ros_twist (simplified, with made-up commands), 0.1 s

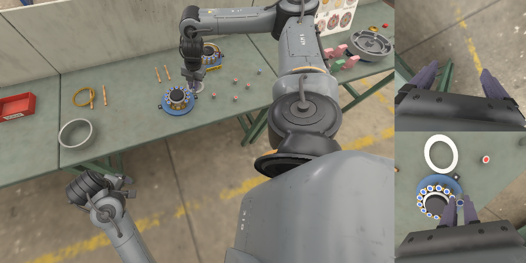R 343 -562 127, 0 0 -100, -99 11 0, 19. L 462 -35 85, 0 0 -100, 0 100 0, 94. Base. Head -73 64. Camera 178 -59 736, 12 -42 -90, -96 -29 0

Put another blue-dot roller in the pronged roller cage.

right_twist: {linear: {x: 0.170, y: 0.154, z: -0.002}, angular: {x: 0.00, y: 0.00, z: 0.00}}
right_gripper: {position: 0.009}
left_twist: {linear: {x: 0.000, y: 0.000, z: 0.000}, angular: {x: 0.00, y: 0.00, z: 0.00}}
left_gripper: {position: 0.094}
cmd_vel: {linear: {x: 0.000, y: 0.000}, angular: {z: 0.00}}
head: {pan: 0.00, tilt: 0.00}
